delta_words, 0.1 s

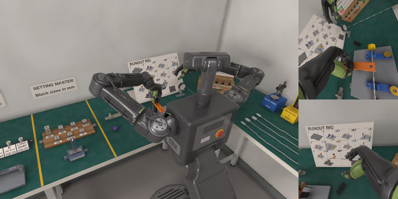R 213 679 1277, -63 76 -16, -24 0 97, 45, tips 15 17 124, 24 76 126, 6 76 126, -10 40 66, -21 39 60. L 60 753 1087, 0 100 -1, -51 -1 -86, 24, tips 14 -28 124, 24 -67 125, 6 -67 125, -10 -40 58, -21 -41 52. Base. Camera 882, 1 57 82, 100 -2 0

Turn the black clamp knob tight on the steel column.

R right 0 open 1t500500500i500500500m500500500r500500500l500500500 L right 1 up 1 cw 18 close 14t502486496i499508498m500507498r499499499l500500499 B500500500
